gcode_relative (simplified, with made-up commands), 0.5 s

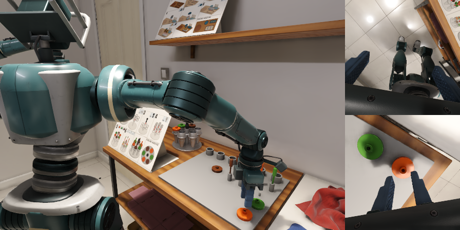R -10 -621 76, -1 0 -100, -100 -1 1, 30. L 309 170 390, 0 0 -100, 0 -100 0, 110. Base. Camera -552 -432 511, 96 8 -28, 8 -100 -1

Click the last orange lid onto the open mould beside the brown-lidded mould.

T1 G91 G1 X-0.7 Y0.6 Z-18.4 A0.3 B-0.2 C0.0 S29.8
